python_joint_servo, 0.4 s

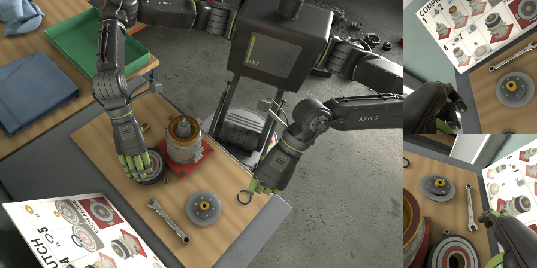R joints 115 51 -113 84 118 -60 -10, 544 -249 118, -16 2 -99, 77 62 -11, 96, tips 15 -35 108, 21 128 109, 4 129 110, -12 129 106, -30 123 86. L joints 121 34 -107 103 84 -63 58, 523 80 163, 0 0 -100, -97 26 -1, 34, tips 16 -13 110, 15 -80 111, 6 -43 75, -10 -40 66, -22 -39 59. Torso joints 279. Camera 811 -13 799, -49 -13 -86, -37 93 7
right.servo_j([2.015, 0.897, -1.974, 1.465, 2.051, -1.041, -0.183])
right.gripper.move(0.096)
right.move_thumb(0.015, -0.035, 0.108)
right.move_index(0.021, 0.128, 0.109)
right.move_middle(0.004, 0.129, 0.110)
right.move_ring(-0.012, 0.129, 0.106)
right.move_little(-0.030, 0.123, 0.086)
left.servo_j([2.108, 0.585, -1.870, 1.790, 1.462, -1.096, 1.014])
left.gripper.move(0.034)
left.move_thumb(0.016, -0.013, 0.110)
left.move_index(0.015, -0.080, 0.111)
left.move_middle(0.006, -0.043, 0.075)
left.move_ring(-0.010, -0.040, 0.066)
left.move_little(-0.022, -0.039, 0.059)
torso.move(0.279)

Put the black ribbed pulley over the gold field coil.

right.servo_j([1.969, 0.901, -1.980, 1.479, 2.015, -0.994, -0.176])
right.move_index(0.021, 0.127, 0.109)
right.move_ring(-0.012, 0.128, 0.106)
left.move_thumb(0.015, -0.013, 0.110)
